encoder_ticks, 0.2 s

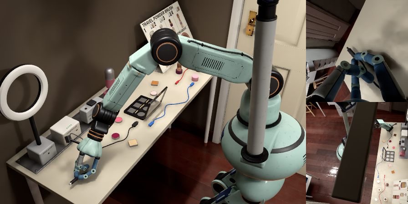R joints -35 58 82 81 32 54, 447 517 151, 1 70 -71, -1 -71 -70, 13, tips 0 28 100, 7 -3 142, -7 -3 140. Torso joints 285. Base. Camera -201 1034 1084, 42 -68 -60, -85 -53 0
1646,2703,2983,2966,2409,2661,13,0,28,100,7,-3,142,-7,-3,140,285,0,0,2048

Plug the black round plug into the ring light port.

1636,2668,3009,2971,2374,2701,16,0,28,100,-9,-5,132,9,-5,130,285,0,0,2048
